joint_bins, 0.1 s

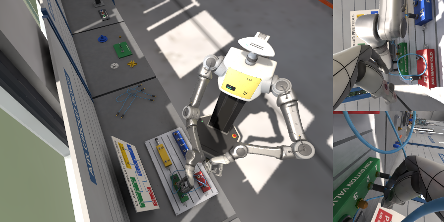R joints 43 6 -35 59 -13 -36 -19, 855 -64 95, 73 -43 -53, 51 86 0, 0, tips 18 40 122, 19 58 124, 7 48 77, -11 43 68. L joints 59 50 -76 112 18 -44 8, 694 80 188, 69 15 -70, -22 98 -1, 14, tips 16 -29 122, 18 -73 124, 6 -47 80, -11 -43 71. Torso joints 792. Base. Camera 1115 -15 1406, -48 -26 -84, -49 87 0

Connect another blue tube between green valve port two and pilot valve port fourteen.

128 129 128 133 130 124 126 0 128 128 128 128 128 128 128 128 128 128 128 128 128 128 128 129 128 128 128 35 128 128 128 128 128 128 128 128 128 128 128 128 128 128 128 128
